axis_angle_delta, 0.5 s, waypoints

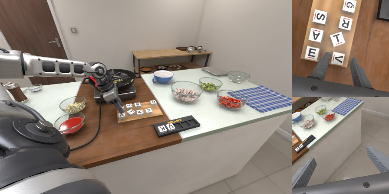R 277 -279 347, 75 34 -57, 38 -92 -4, 110. L 353 457 76, 29 -18 -94, -54 -84 0, 44. Base. Head 43 33. Camera 105 61 430, 62 57 -54, 68 -73 0

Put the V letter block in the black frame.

right position: 0.0 0.0 0.0
left position: -0.2 0.3 -4.3; rotation: -0.14 0.00 -0.99 0.5
base: 0.0 0.0 0.0
